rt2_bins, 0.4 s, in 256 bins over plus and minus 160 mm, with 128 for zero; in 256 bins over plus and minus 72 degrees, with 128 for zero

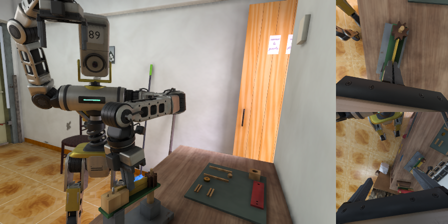R 340 -26 1411, 0 0 -100, 0 100 0, 110. L 516 192 1020, -12 14 -98, 75 66 0, 2. Base. Camera 989 213 1311, -97 16 -17, 16 99 5

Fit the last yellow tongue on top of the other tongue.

0 128 128 128 128 128 128 0 128 128 126 128 128 128 255 128 128 128
